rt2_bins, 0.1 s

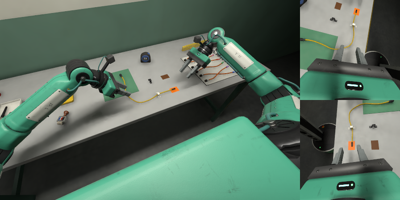R 525 -405 908, -9 68 -72, 99 14 0, 45. L 519 -77 920, 5 -65 -76, -100 -8 1, 40. Camera 123 -31 1354, 55 -23 -80, -39 -92 0

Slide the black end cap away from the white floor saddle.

1 128 128 128 128 128 128 152 128 128 128 128 128 128 163
